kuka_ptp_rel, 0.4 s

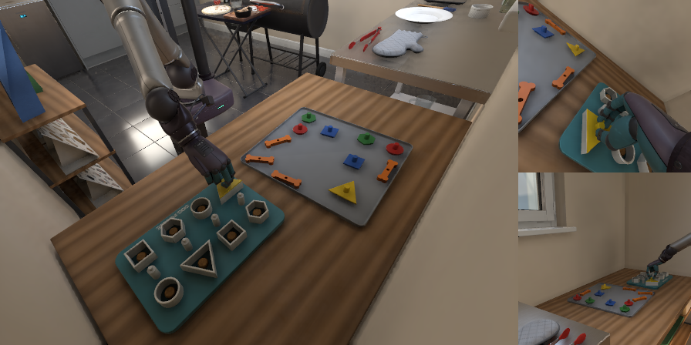R joints 54 30 34 97 20 28 -53, 569 -165 71, 3 6 -100, 98 17 4, 8, tips 16 33 124, 24 57 125, 5 54 124, -11 43 56, -22 42 51. Torso joints 536. Base. Camera 1000 -356 564, -56 41 -72, 64 77 -7

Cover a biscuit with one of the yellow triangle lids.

PTP_REL {A1 -0.08, A2 -0.36, A3 -0.03, A4 -0.06, A5 0.00, A6 0.31, A7 0.26}
GRIP(11.6)
SET_thumb({thumb_x -1.3, thumb_y -13.2, thumb_z 2.7})
SET_index({index_x 1.5, index_y 9.2, index_z 1.8})
SET_middle({middle_x 0.0, middle_y 6.3, middle_z 1.4})
